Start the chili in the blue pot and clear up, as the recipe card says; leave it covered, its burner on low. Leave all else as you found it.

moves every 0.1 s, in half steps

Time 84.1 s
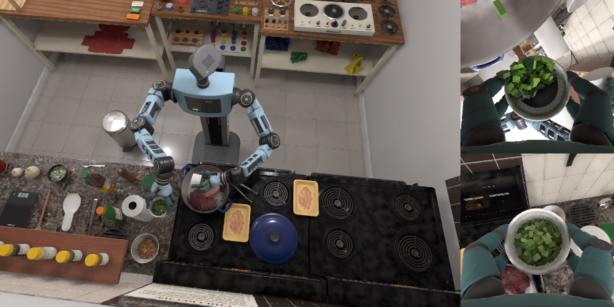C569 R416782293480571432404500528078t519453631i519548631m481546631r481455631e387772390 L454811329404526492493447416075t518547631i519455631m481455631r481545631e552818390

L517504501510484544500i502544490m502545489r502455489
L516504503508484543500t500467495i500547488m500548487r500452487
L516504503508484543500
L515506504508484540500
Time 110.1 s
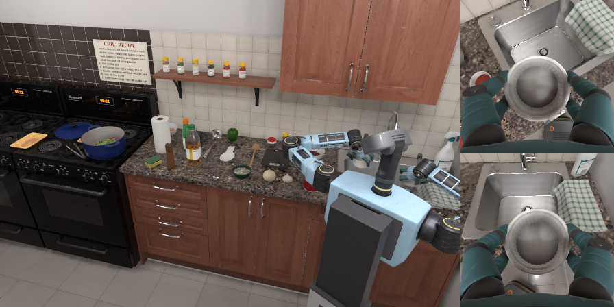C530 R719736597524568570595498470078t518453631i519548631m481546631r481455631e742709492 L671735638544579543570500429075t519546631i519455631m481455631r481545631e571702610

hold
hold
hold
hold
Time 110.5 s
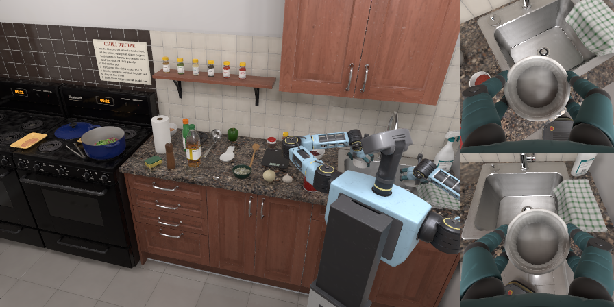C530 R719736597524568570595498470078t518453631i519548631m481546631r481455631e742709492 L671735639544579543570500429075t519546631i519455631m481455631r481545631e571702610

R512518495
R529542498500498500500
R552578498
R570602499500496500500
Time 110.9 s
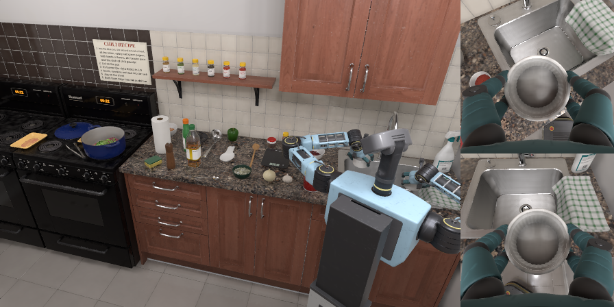C530 R725745598523568570595498470078t518453631i519548631m481546631r481455631e742712490 L671735639544579543570500429075t519546631i519455631m481455631r481545631e571702610

R579620500502496501500
R579624500502494501500
R562624497
R544620496
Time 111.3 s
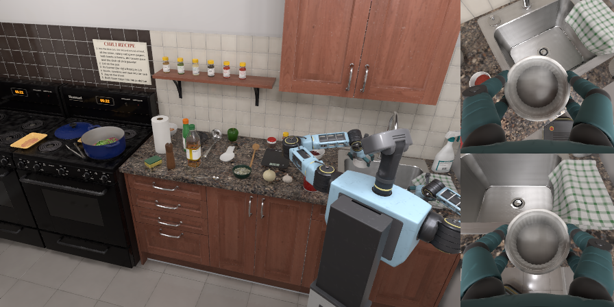C530 R737766599520568571596499473078t518453631i519548631m481546631r481455631e742721485 L671735638544579543570500429075t519546631i519455631m481455631r481545631e571702610

R522602494
R508578495501500498500
R500550496
R498532496t500525498i500465496m500466494r500534494
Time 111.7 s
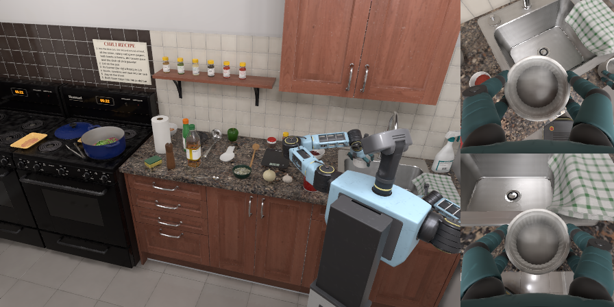C530 R739780599521568571596498473078t518453631i519548631m481546631r481455631e740727485 L671735638544579543570500429075t519546631i519455631m481455631r481545631e571702610

R499514497t500508501i500488501m500488500r500512500
Rt500499500i500501500m500501500r500499500
Rt500497500i500503500m500503500r500497500
Rt500496500i500504500m500505500r500496500
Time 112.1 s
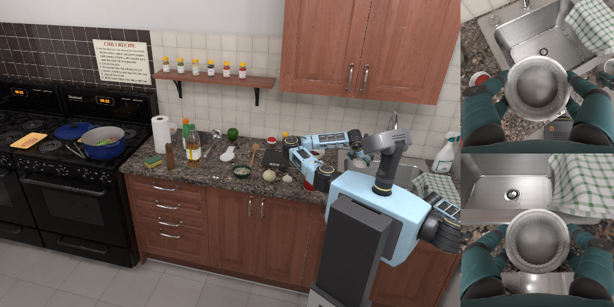C530 R739781599521568571596498473085t518450631i519551631m481549631r481452631e740728485 L671735638544579543570500429075t519546631i519455631m481455631r481545631e571702610

Rt500490500i500510500m500511500r500489500
Ri500510500m500509500
Rt500495500i500504500m500506500r500493500
hold
hold
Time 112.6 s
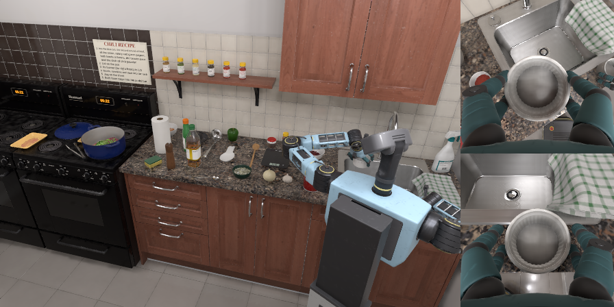C530 R739781599521568571596498473100t518442631i519558631m481558631r481442631e740728485 L671735638544579543570500429075t519546631i519455631m481455631r481545631e571702610

hold
Ri500499500
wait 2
R499482497 L514510485500502500500
R499462497 L529524471500506500500
R499428497 L556546449500512500500
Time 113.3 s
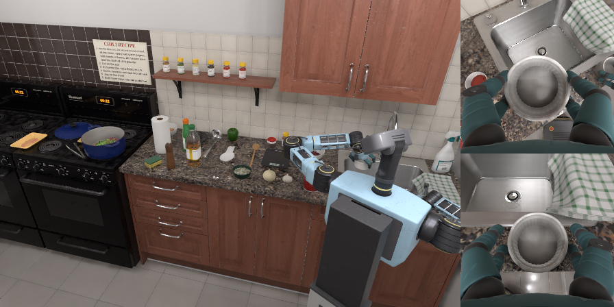C530 R739777599521567571596498473099t518442631i519557631m481558631r481442631e740727485 L674738636545579542569500427075t519546631i519455631m481455631r481545631e573702610

R501400498 L575562433500516500500
R501372498 L586574421500518500500
R501364498e518432501 L588578417502518501500
R498380496e513442501 L588578417501520498500
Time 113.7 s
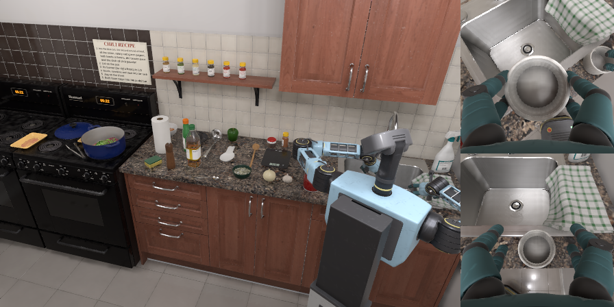C530 R739757599521567571596498473099t518442631i519557631m481558631r481442631e743719484 L689750624548579538561501421075t519546631i519455631m481455631r481545631e584706613

R498406496e509454501 L588578417501520498500
R498444496 L588578417501520498500
R499472497 L586580421501518498500
L565588441500514500500e573540490
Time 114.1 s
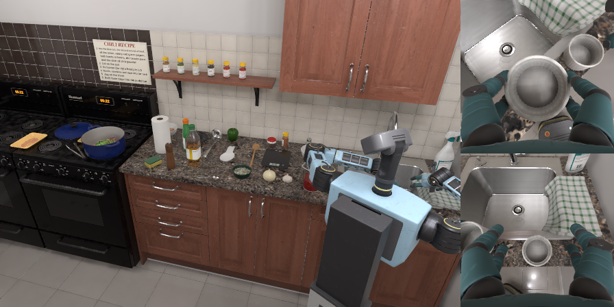C530 R739747598521568571596498473099t518442631i519557631m481558631r481442631e744713484 L704765610552579533552501414075t519546631i519455631m481455631r481545631e600713614

L538592462e548538489
L513584482500504500500e524532491
L501566491
L498544496
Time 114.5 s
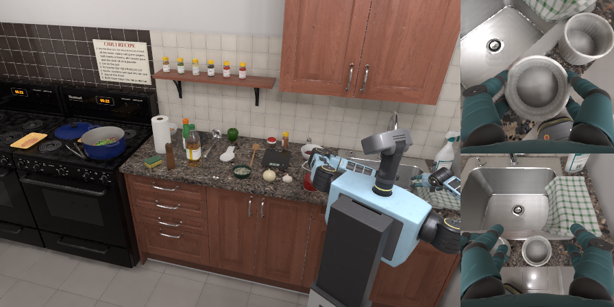C530 R739747598521568571596498473099t518442631i519557631m481558631r481442631e744713484 L707778607553579531550501413075t519546631i519455631m481455631r481545631e606719612

L497526498t500475498i500537494m500537493r500463493
L498512499t500491500i500513500m500513500r500487500
L498506499t500501500i500499500m500499500r500501500
Lt500503500i500497500m500497500r500503500
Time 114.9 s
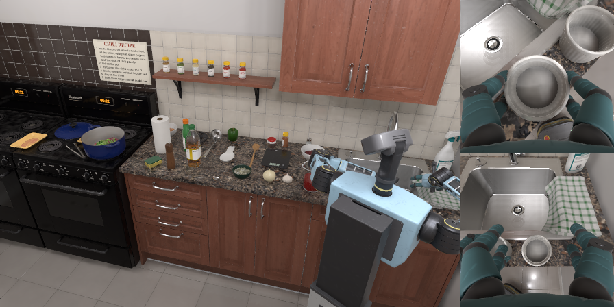C530 R739747598521567571596498473099t518442631i519557631m481558631r481442631e744713484 L707781607553579531549501413079t519548630i519453631m481452631r481547631e607720612

Lt500505500i500495500m500496500r500505500
Lt500511500i500489500m500489500r500512500
Li500488500m500490500r500512500
Lt500505501i500493500m500493500r500507500
